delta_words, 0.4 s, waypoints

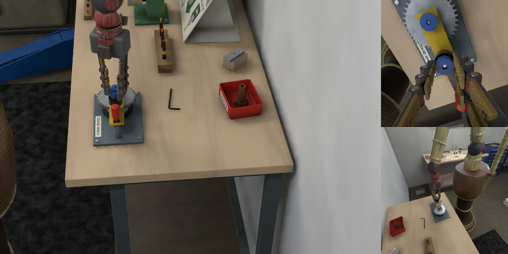R -194 1040 1335, 0 100 -1, 97 0 -26, 29. Camera 1181, 1 66 75, 100 -1 0

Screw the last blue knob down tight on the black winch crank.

R right 1 cw 38 open 13
